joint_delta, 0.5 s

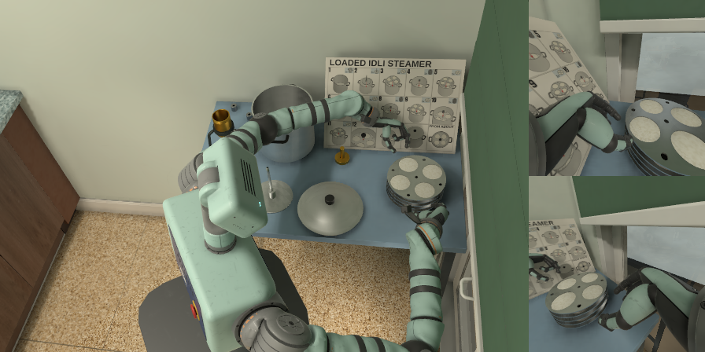R joints 61 36 -53 92 54 -49 101, 591 20 134, 4 74 -67, 100 -5 1, 26, tips 13 12 105, 13 66 105, 5 37 62. L joints 57 49 -39 53 124 -54 15, 668 265 100, -2 -71 -71, -100 4 -1, 18, tips 13 -18 104, 13 -60 105, 5 -37 62. Torso joints 250. Base. Camera -11 -649 1412, 16 60 -78, 91 -39 -12

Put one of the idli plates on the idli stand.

R590373441221540607370502t500499500i500501500m500500501 L499501499503498503502510t499507501i500493501m500500501 B500500500
